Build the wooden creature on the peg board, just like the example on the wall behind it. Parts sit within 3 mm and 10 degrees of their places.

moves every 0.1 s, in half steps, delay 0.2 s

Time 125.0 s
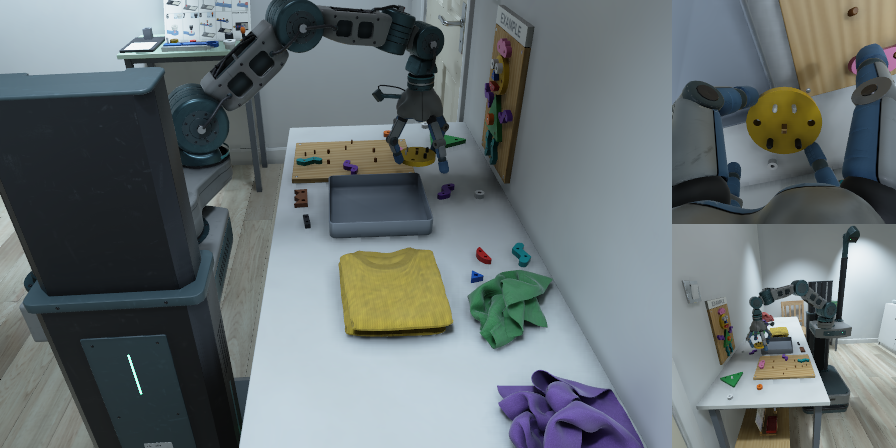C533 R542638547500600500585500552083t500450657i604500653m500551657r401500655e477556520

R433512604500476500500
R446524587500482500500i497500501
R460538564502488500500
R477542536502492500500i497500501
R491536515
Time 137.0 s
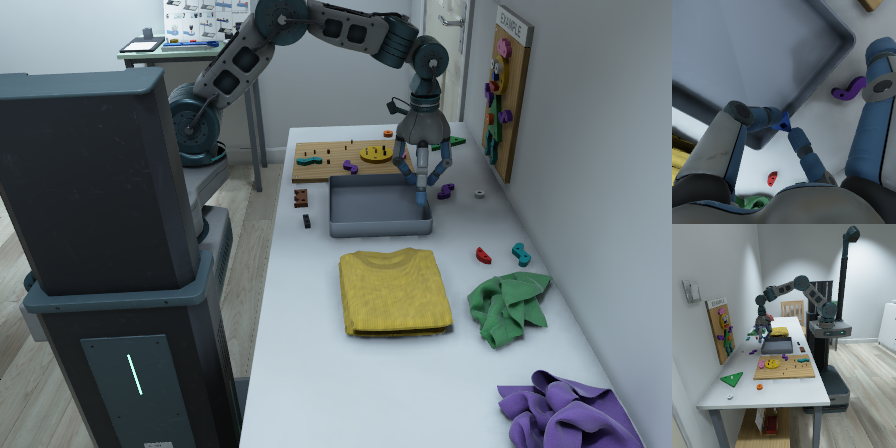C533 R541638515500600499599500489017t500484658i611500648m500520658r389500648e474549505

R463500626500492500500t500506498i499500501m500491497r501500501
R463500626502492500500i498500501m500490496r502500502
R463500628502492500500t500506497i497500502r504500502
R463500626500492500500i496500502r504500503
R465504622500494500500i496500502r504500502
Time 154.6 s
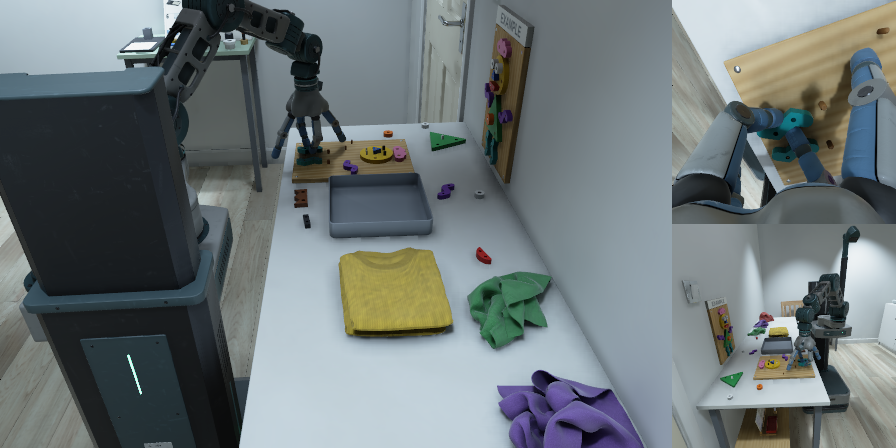C533 R477651586500600500548500412012t500486657i600500655m500516657r400500655e437550537

R500508500
hold
hold
Rt500508496i501500499r499500499
Rt500504498m500492496
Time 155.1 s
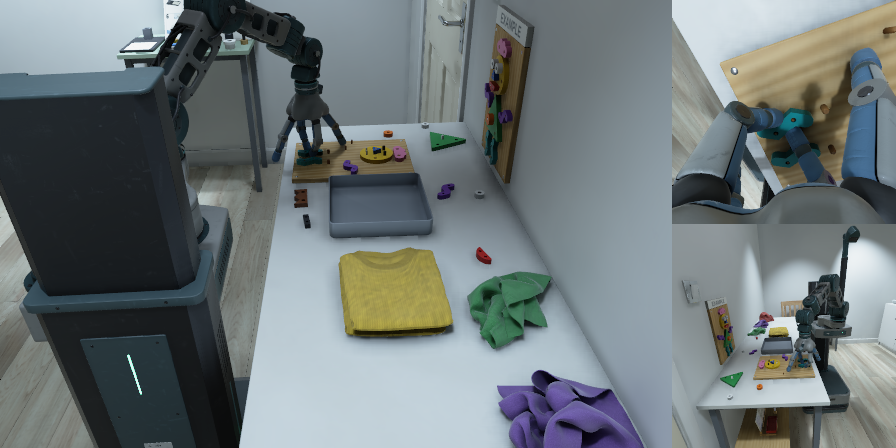C533 R477652586500600500548500412012t500486657i600500655m500516657r400500655e438551538

Rt500499500i500500501m500501500r500500501
Rt500498500m500503500
Rt500496500i499500501m500504500r501500501
Rt500491500i506500496m500508500r494500496
Ri514500490r486500490
Rm500504500r486500490
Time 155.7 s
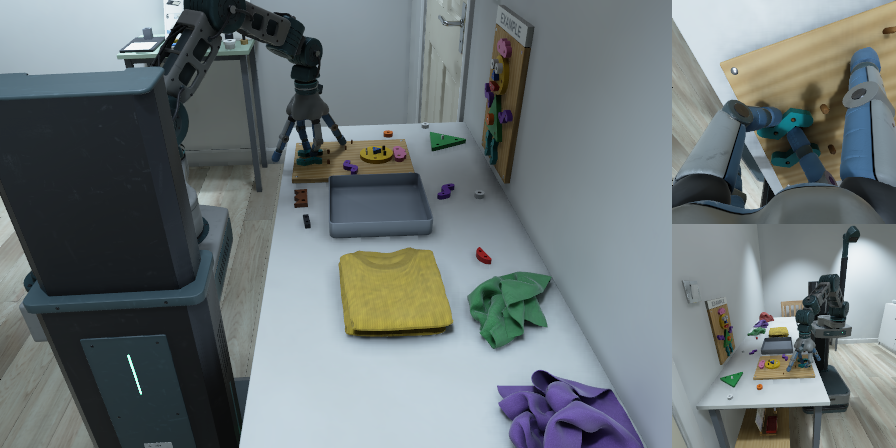C533 R477652586500600500548500412018t500482657i600500656m500520657r400500656e438551538

Rt500498500i516500488r489500492
R500488500i511500491r488500491
R500472500i509500493r490500492e489494491
R507454489500498500500i505500495
R520444474500496500500i504500497r496500496
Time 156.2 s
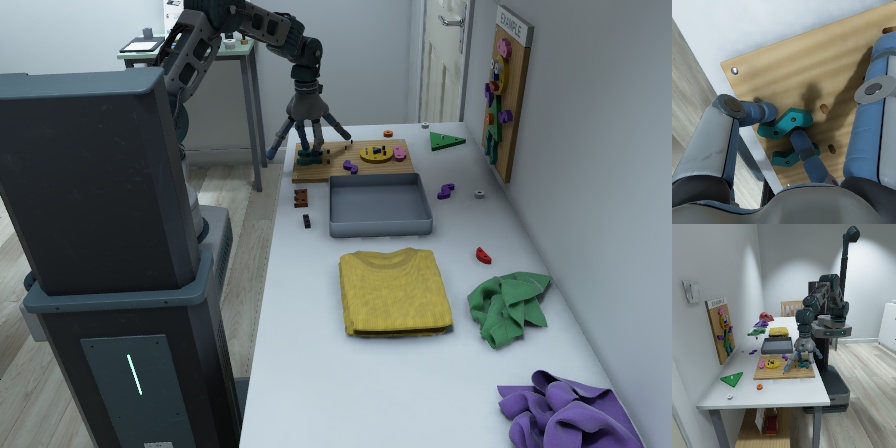C533 R477651586500600500548500412031t500475657i618500644m500525657r384500645e437551537

R540448450500494500500
R560464426500492500500
R572480409500490500500
R577492401500488500500
R577498401500488500500
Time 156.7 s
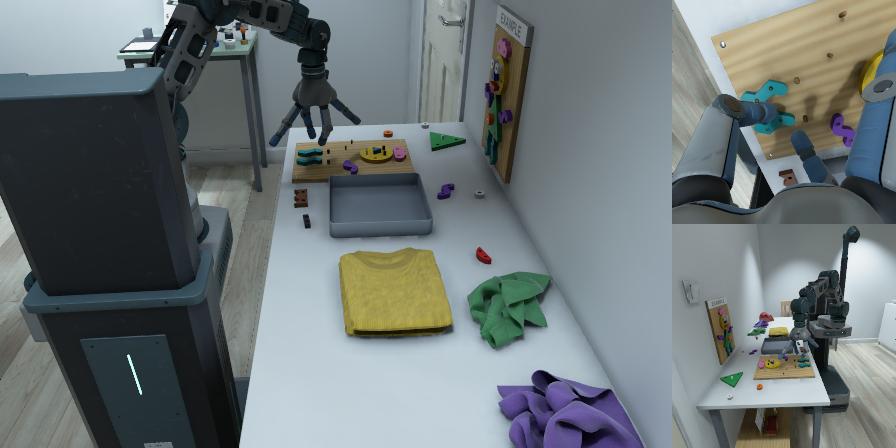C533 R485640576500600500552500415031t500475657i623500639m500525657r377500639e438545530

R577500401498486500500
R579500398498486500500
R579500398498486500500
R579500398500484500500
R577500401500484500500
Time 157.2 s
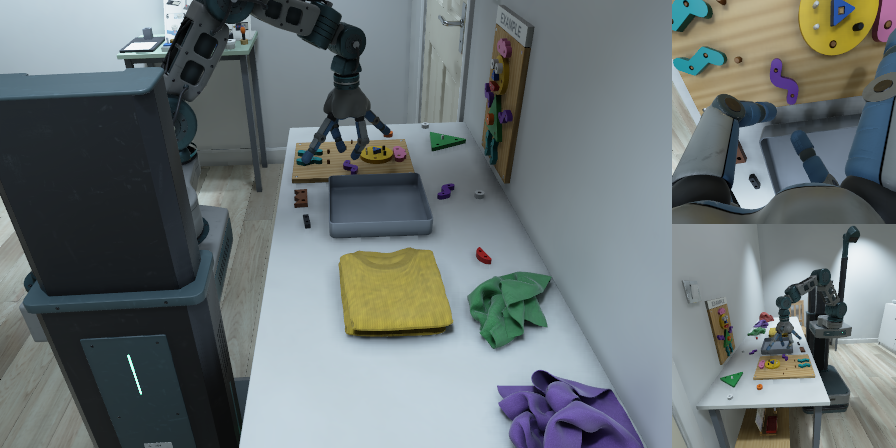C533 R505639550500600500562500421031t500475657i624500639m500525657r376500639e448542519

R577500401500484500500
R579500400498484500500
R579500398500484500500e557518461
R579500398500484498500
R577500401500484498500
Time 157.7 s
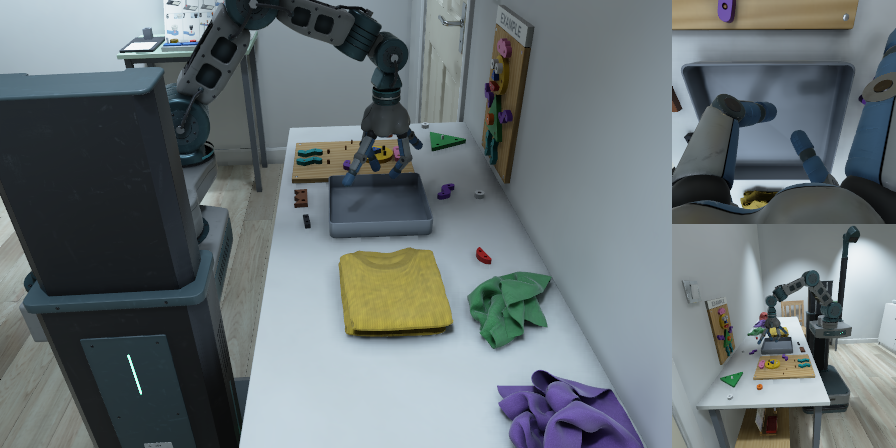C533 R526639523499600500573501431031t500475657i624500639m500525657r376500639e462543509

R579500400498484500500
R579500400500484500500
R577500401500486498500
R577500399500486498500
R577502401500488500500
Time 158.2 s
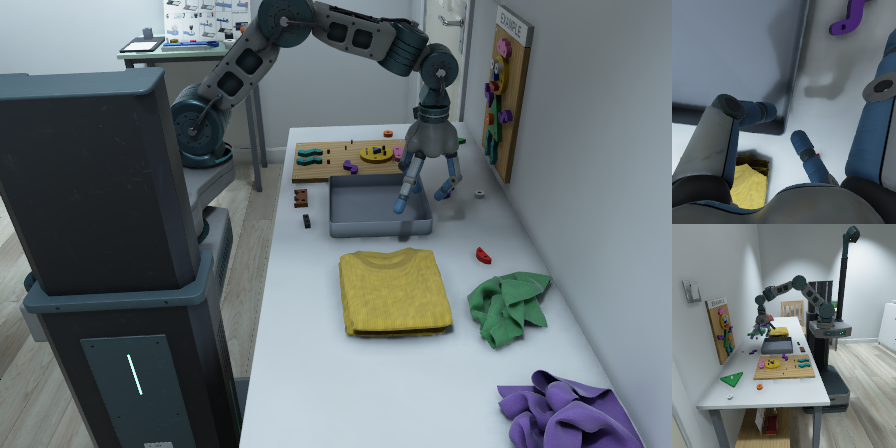C533 R547639497499600500582501443031t500475657i624500639m500525657r376500639e479549498

R576508403500490500500
R570518409500490498500
R556530429500492498500
R538542452500494498500
R520544476
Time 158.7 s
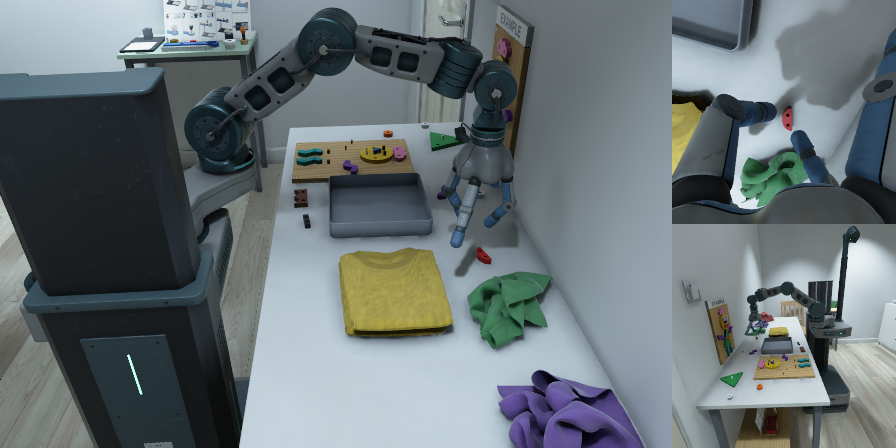C533 R566640471499600500588501453031t500475657i624500639m500525657r376500639e498558482

R507534491
R502518498
R500506500
hold
hold
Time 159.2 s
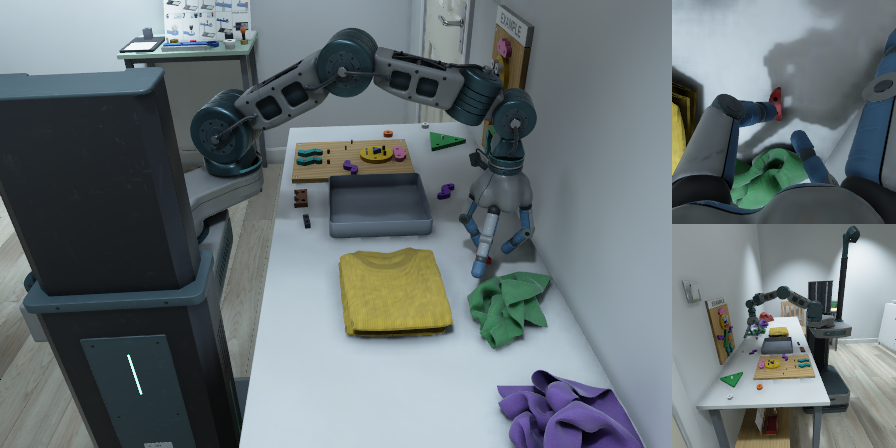C533 R572649464500600500589500455031t500475657i624500639m500525657r376500639e504564477

R503500506
R503502508
R505506510
R503508508
R502512504
R500514502
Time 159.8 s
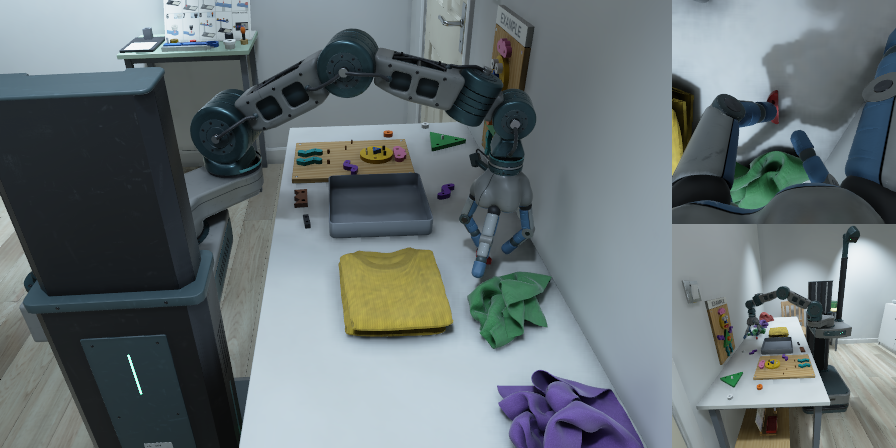C533 R573650466500600500589500455031t500475657i624500639m500525657r376500639e504565478

R500512500
R500508500
R500504500
hold
hold
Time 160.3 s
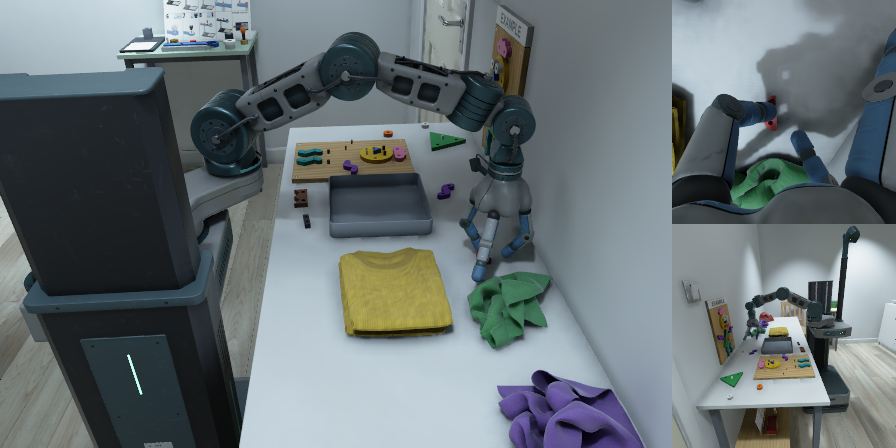C533 R573653466500600500589500455031t500475657i624500639m500525657r376500639e505566478

R500504500
R500506500
R497506506
R493504517
R487504531t500499501
R482504542
R478504550t500497502
R477504552
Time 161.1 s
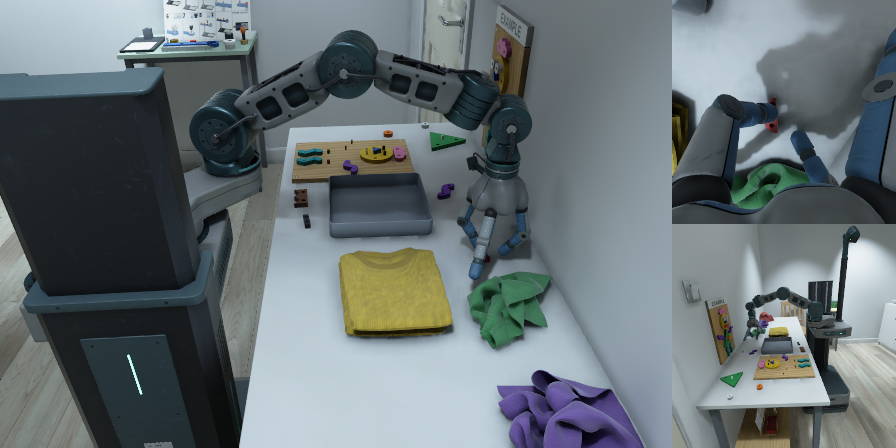C533 R572653469500600500589500455029t500477656i624500639m500525657r376500639e504565480

R478504550t500496502
R480506544t500495502
R485506535
R488504525t500495502
R493504515t500494502
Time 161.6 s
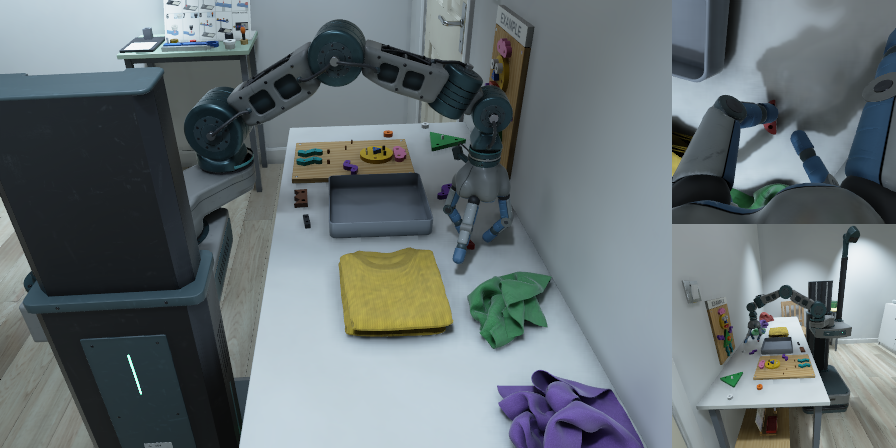C533 R566653481500600500589500455028t500478657i624500639m500525657r376500639e499562487

R497506506500502500500
R498506502
hold
hold
R500488500t500483501m500512500
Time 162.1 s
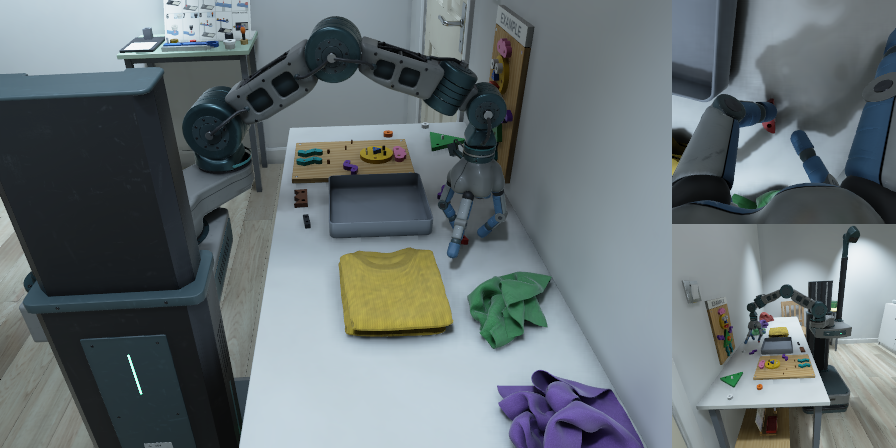C533 R565653485500600500589500454031t500475658i624500639m500525657r376500639e498562489

R498476500500506500500t500479501m500513500
R498466500500522500500t500486499
R496464500500540500500t500499499
R496466498500552500500t500505499
R490472497500556500500
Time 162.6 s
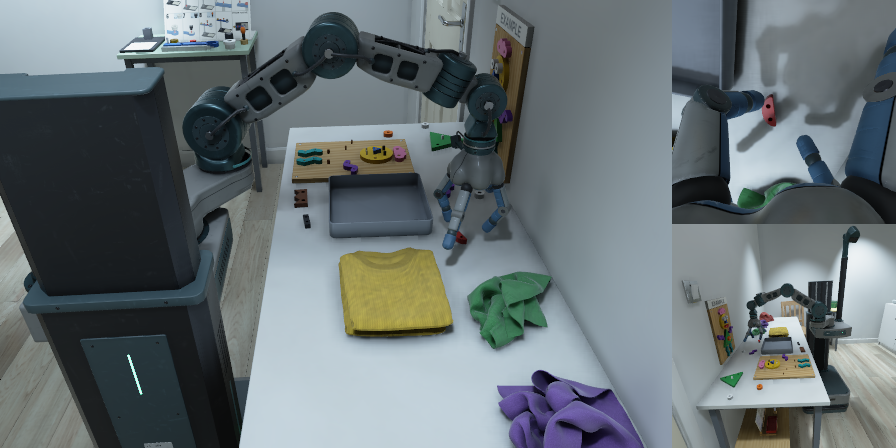C533 R565648485500600500584500445061t500457658i624500638m500537658r376500639e497560489

R486490497500556500500
R484510499500554500500
R490522499500546500500
R496524498500538500500
R498524498500524500500
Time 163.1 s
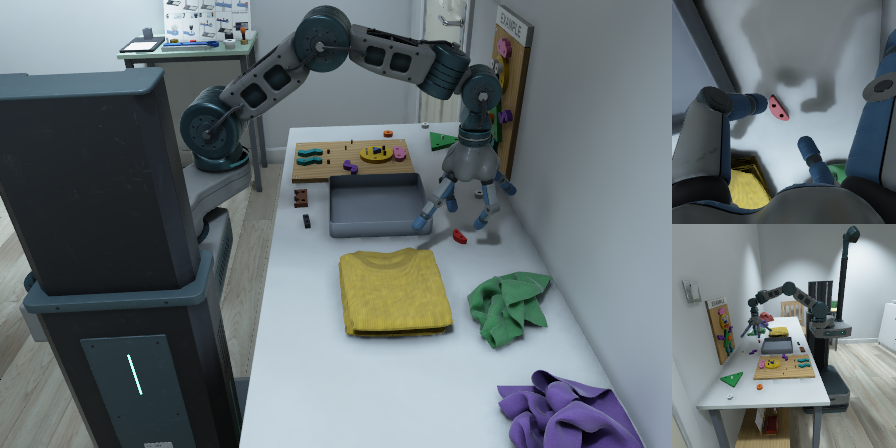C533 R562645484500600500547500412057t500462658i624500638m500538658r376500639e494557490

R498520500500512500500
hold
R500502500
R502500500500500500500
hold
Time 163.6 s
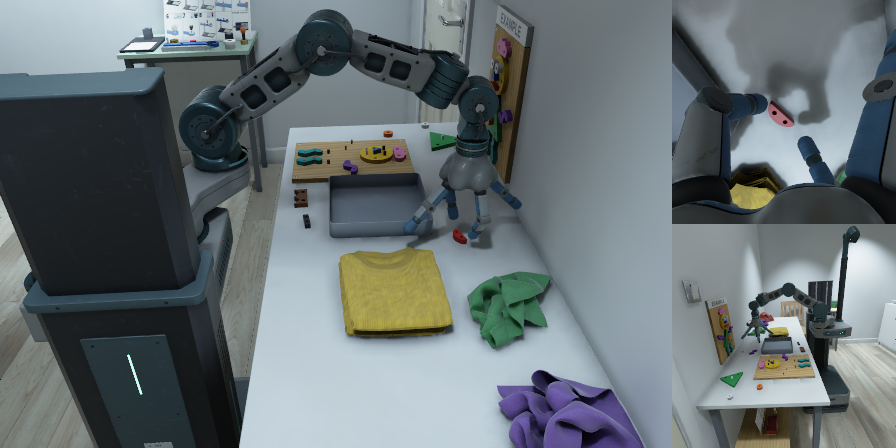C533 R561650484500600500533500406057t500462658i624500638m500538658r376500639e494559490

R500500500
R498504500
R496510502
R496518502
R498522502
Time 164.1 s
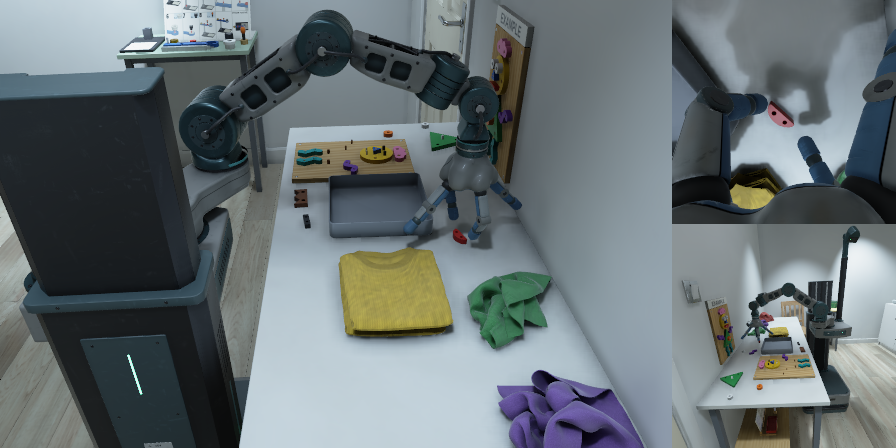C533 R561650484500600500533500406057t500462658i624500638m500538658r376500639e494559490

R498522500
R500520500
R500512500
hold
hold
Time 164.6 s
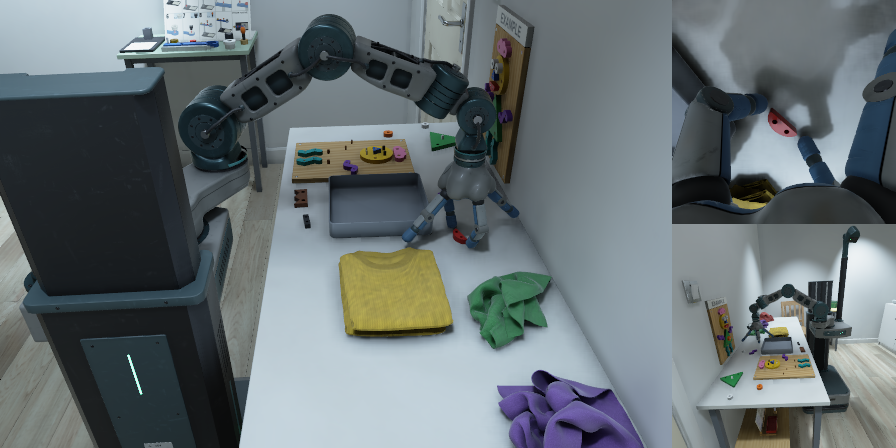C533 R561655485500600500533500406057t500462658i624500638m500538658r376500639e495561490

hold
Rt500505500m500495500
hold
Rt500505500m500495500
Rt500505500m500495500
Rt500505500m500495500
Rt500505500m500495500
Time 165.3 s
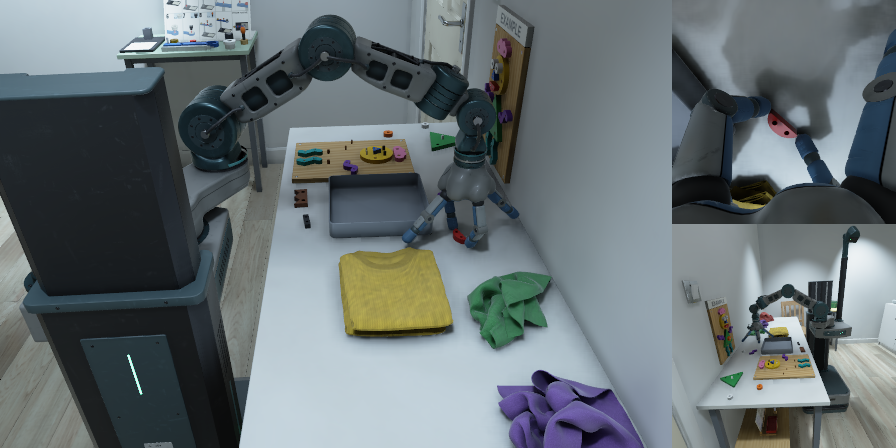C533 R561656485500600500533500406047t500467658i624500638m500533657r376500639e495561490

Rt500501500m500499500
Rt500503498i499500501m500494497r501500500
Rt500506497i496500504m500489495r504500504
Rt500507497i493500506m500488495r507500506
R500490500i493500506
R500472500i493500506m500490497r507500505
R495452510500502500500i493500505r507500505
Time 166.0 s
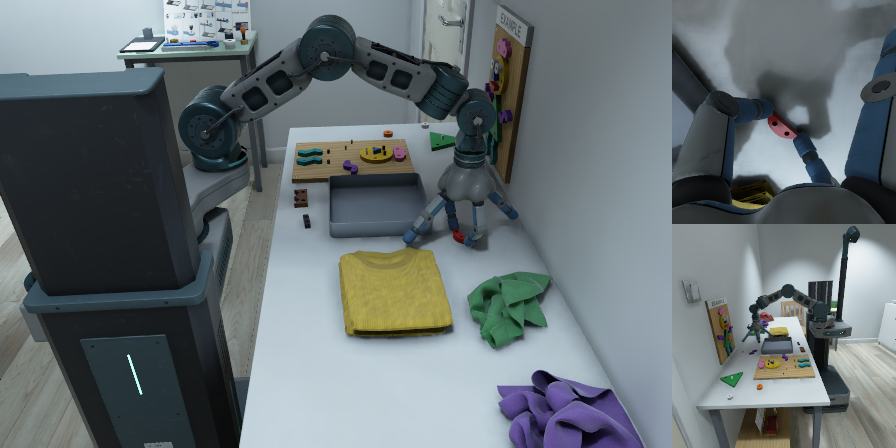C533 R561656485500600500533500406040t500470657i621500641m500530657r379500641e495561490

R488434527500504500500i493500505r507500505
R475434554500506500500i494500504r507500505
R461444582500508500500i493500504m500490496r507500505
R453464601500510502500i494500504r507500504
R448480613500510502500i494500504r506500504
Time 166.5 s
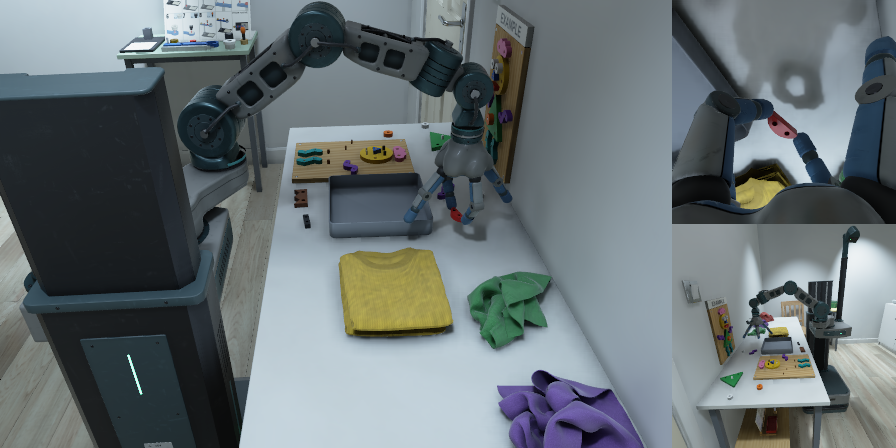C533 R558643490500600500530500405040t500470657i611500649m500530657r389500649e490555493

R446492617500510500500i494500503e451494559
R444498619500512500500i498500501r504500502
R444500617500512500500r501500500
R446500617500512502500i498500501r499500499
R444500617500512502500r501500500
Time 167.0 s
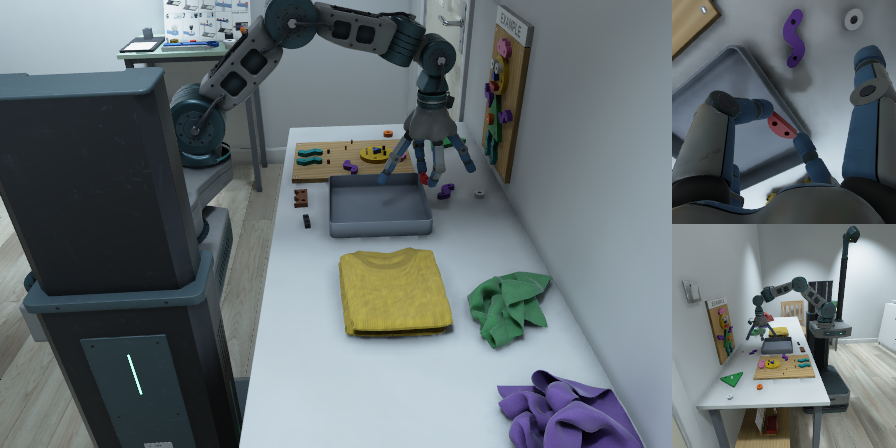C533 R545638519500600500521500402040t500470657i602500654m500530657r397500654e477551508

R444500619500512500500r503500501
R444500617500512500500
R444500617502512500500i498500501r504500502
R446502615502510500500
R450504611500508500500
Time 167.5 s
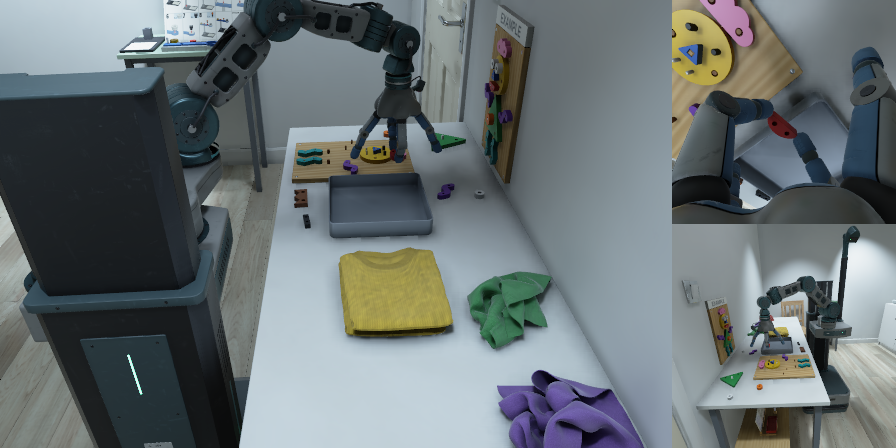C533 R530638550500600500510500400040t500470657i601500655m500530657r400500655e468551522

R456512596500508500500
R466524573
R478530546502502500500
R490530521
R499520506
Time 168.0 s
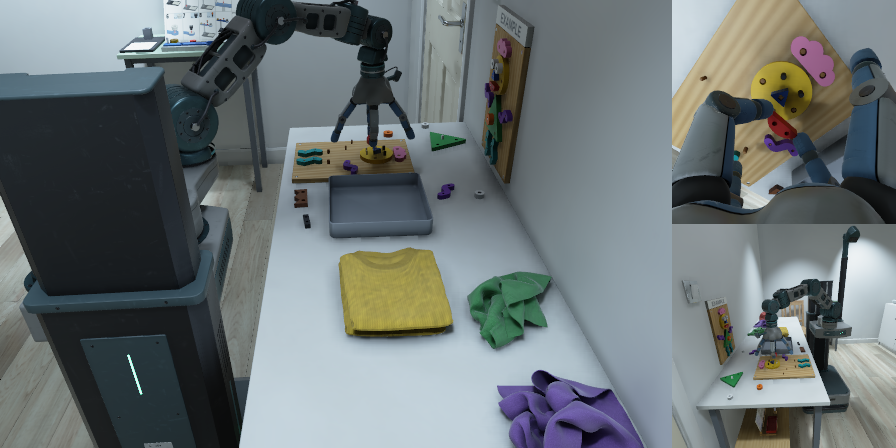C533 R518640577500600500502500400040t500470657i599500655m500530657r403500656e463556534

R500508500500502500500
hold
hold
hold
hold
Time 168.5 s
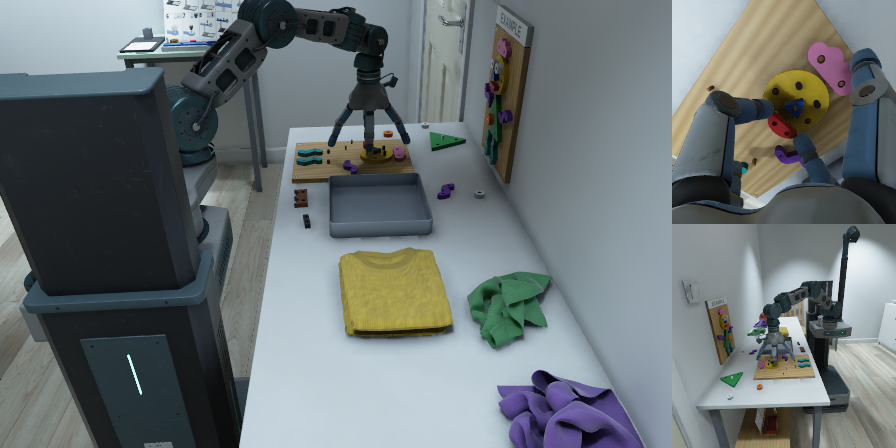C533 R517645580500600500501500400040t500470657i599500655m500530657r403500656e464558536

R500504500
R500506500
R500510500
R500510500
R500512500
R500512500
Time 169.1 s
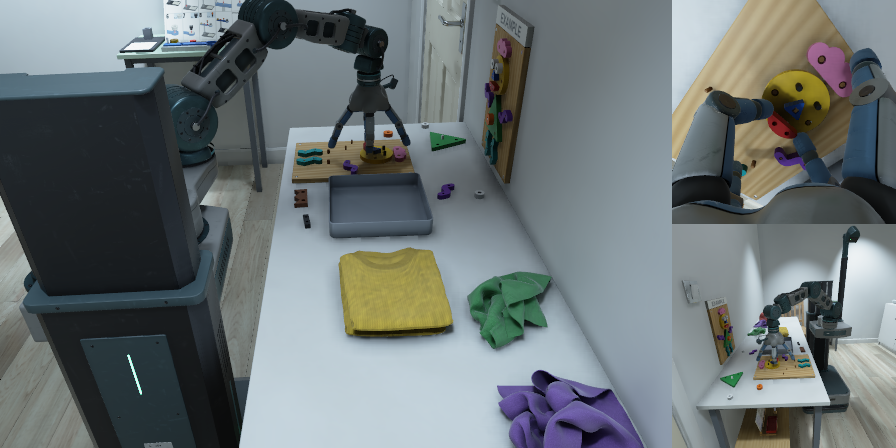C533 R517646580500600500501500400040t500470657i599500655m500530657r403500656e464559536

R500512500
R500510500
hold
hold
hold
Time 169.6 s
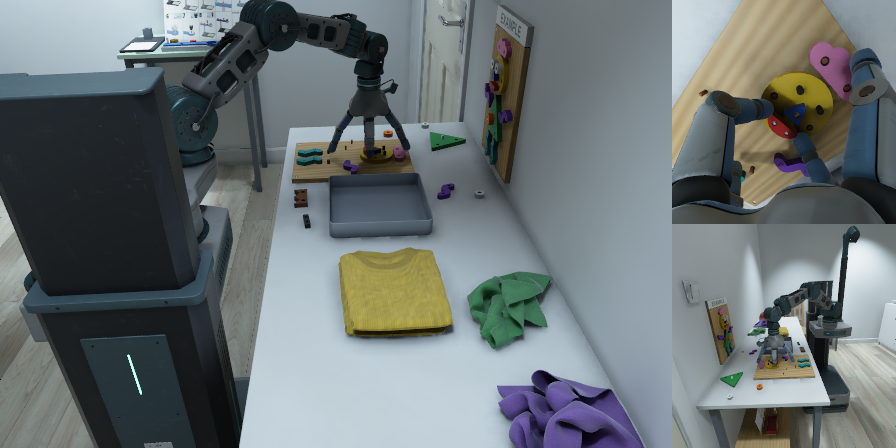C533 R517649580500600500501500400040t500470657i599500655m500530657r403500656e464560536

Rt500504499m500494498
Rt500501500m500499500
Rt500498500m500502500
Rt500496500m500504500
Rt500493500i506500497m500507500r494500497
Ri514500491r485500491
Ri515500491r482500489
Ri514500491r483500489
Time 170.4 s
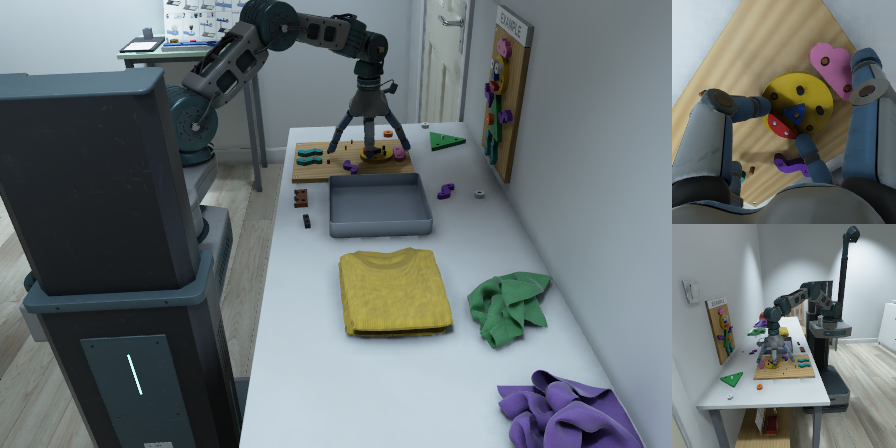C533 R517649580500600500501500400051t500465657i601500654m500535657r400500655e464560536

R500490498i513500490r488500491
R500472498r490500492
R503452494500504500500
R510438481500508500500i504500496
R522438460500512500500r498500498
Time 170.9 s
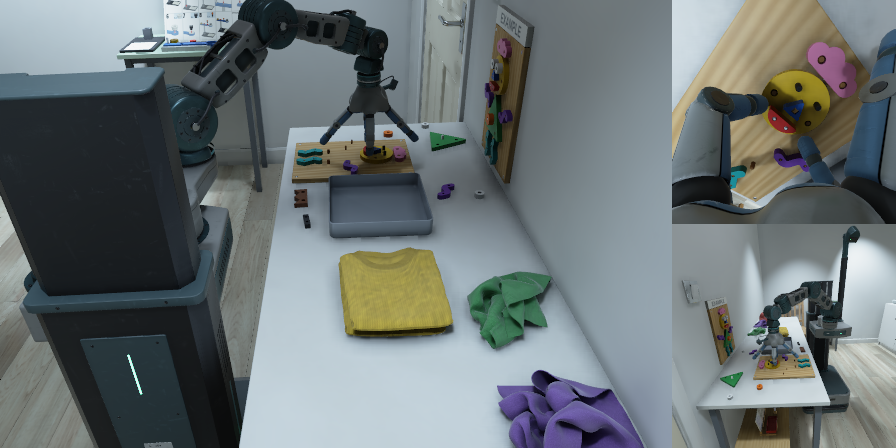C533 R517645579500600500500500400056t500462657i621500641m500538658r379500641e464559536

R536456434500514500500
R541480424500514502500e513490463
R538500428500512502500
R527510447500508500500
R515516470
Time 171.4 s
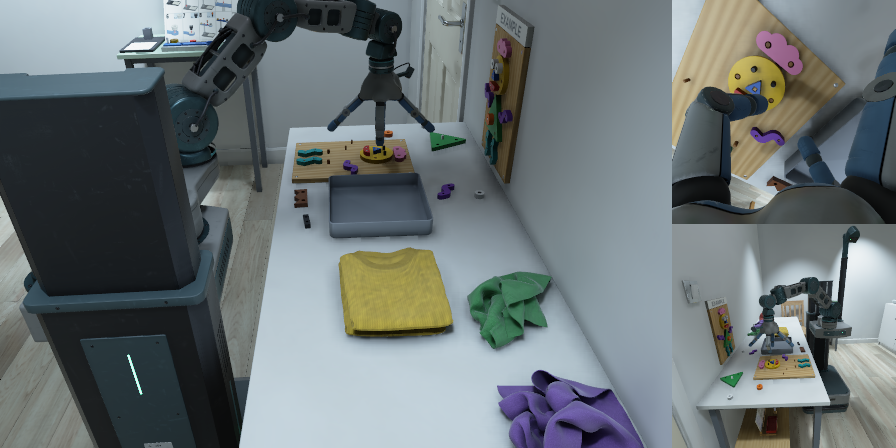C533 R525635565500600501489501401056t500462657i624500638m500538658r376500638e465553529

R507516487
R502510496498500500500
hold
hold
hold
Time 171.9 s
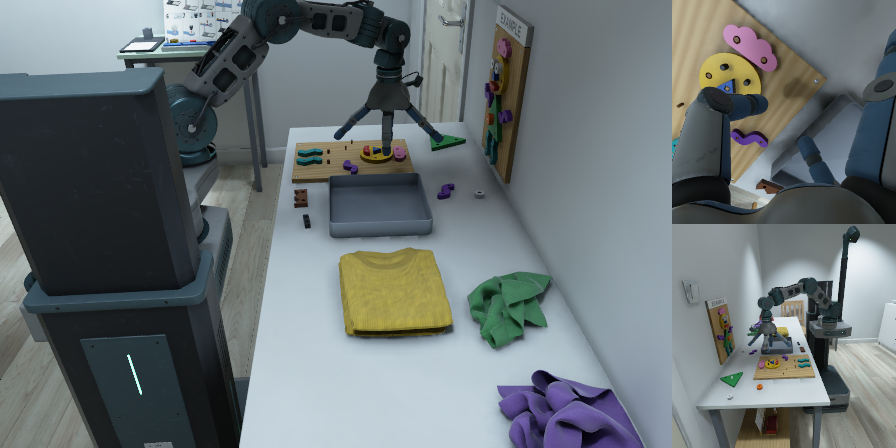C533 R528638559500600500487500401056t500462657i624500638m500538658r376500638e467554526

B502500500
B509500499
B519500497
B530500496
B540500495
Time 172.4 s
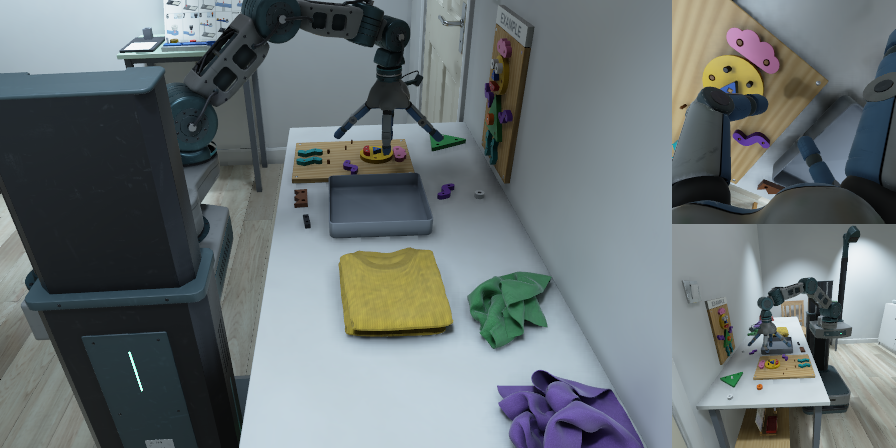C533 R528637562500600500487500401056t500462657i624500638m500538658r376500638e467554527

B549500494
B555500492
B561499491
B565499491
B567499493
